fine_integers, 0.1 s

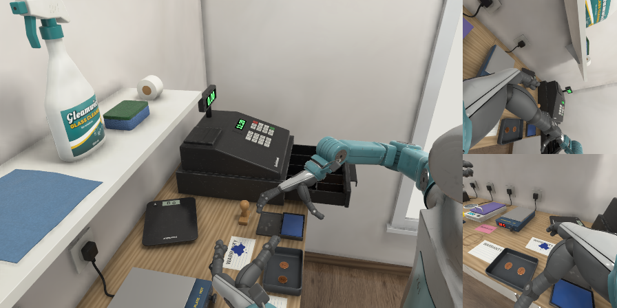R 419 -241 129, -2 59 -80, 100 4 0, 96, tips 15 -36 106, 21 130 107, 4 130 108. L 476 47 293, -8 -98 17, -89 15 43, 96, tips 15 12 123, 21 -106 124, 4 -106 125. Camera 374 503 747, 23 -84 -49, -97 -24 -4
41889,-24107,12856,-18125,-18900,-6008,9600,1488,-3619,10623,2109,13005,10729,390,13008,10799,47641,4694,29313,11997,-8185,8615,9600,1515,1193,12311,2122,-10561,12426,406,-10614,12531

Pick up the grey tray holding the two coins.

41882,-23883,12656,-18124,-18904,-6010,9600,1488,-3319,11023,2109,12405,11229,390,12608,11199,47621,4700,29263,11995,-8186,8615,9600,1514,1192,12311,2123,-10561,12426,406,-10614,12531
